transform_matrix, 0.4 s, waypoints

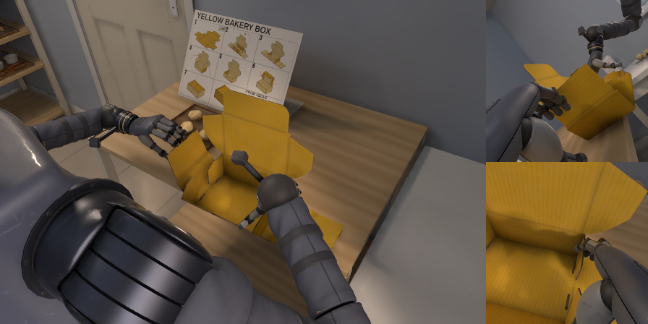R 464 -100 843, -7 45 -89, 99 -8 -12, 96, tips 15 -33 109, 22 125 111, 3 128 111, -13 128 107, -30 123 86. L 502 212 856, 16 -75 -64, -2 65 -76, 64, tips 15 -7 125, 21 -86 126, 4 -86 125, -12 -87 122, -28 -89 109. Base. Camera -24 -417 1500, 60 45 -66, 56 -82 -5
right matrix: 0.123 0.990 -0.072 0.464 0.892 -0.079 0.445 -0.100 0.435 -0.119 -0.892 0.843; gripper: 0.096; thumb: 0.015 -0.033 0.109; index: 0.022 0.125 0.111; middle: 0.003 0.128 0.111; ring: -0.013 0.128 0.107; little: -0.030 0.123 0.086
left matrix: -0.987 -0.017 0.161 0.502 -0.134 0.645 -0.752 0.212 -0.091 -0.764 -0.639 0.856; gripper: 0.064; thumb: 0.015 -0.007 0.125; index: 0.021 -0.086 0.126; middle: 0.004 -0.086 0.125; ring: -0.012 -0.087 0.122; little: -0.028 -0.089 0.109
base: 0.000 0.000 0.000

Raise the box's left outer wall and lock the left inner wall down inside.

right matrix: 0.085 0.996 -0.007 0.463 0.889 -0.072 0.452 -0.099 0.450 -0.045 -0.892 0.837; index: 0.018 0.128 0.108; middle: 0.008 0.123 0.112
left gripper: 0.063; index: 0.021 -0.085 0.125
base: 0.000 0.000 -0.001
